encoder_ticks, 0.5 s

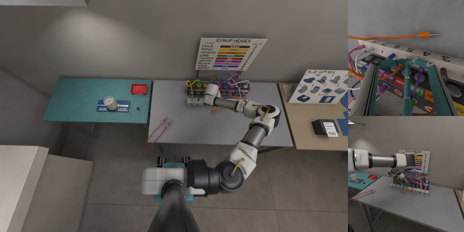R joints 80 47 -114 98 52 -75 2, 616 -371 76, 22 -41 -89, 47 84 -27, 0, tips 0 -8 197, 0 -1 195, -3 6 196. Torso joints 520. Base. Head 0 68. Camera 32 -8 1169, 37 0 -93, 0 -100 0
2956,2582,748,3165,2637,1190,2071,0,0,-8,197,0,-1,195,-3,6,196,520,0,0,2048,2049,2821

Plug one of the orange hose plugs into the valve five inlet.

2955,2581,748,3161,2637,1192,2069,24,0,-20,199,17,10,200,-21,11,200,520,0,0,2048,2049,2821
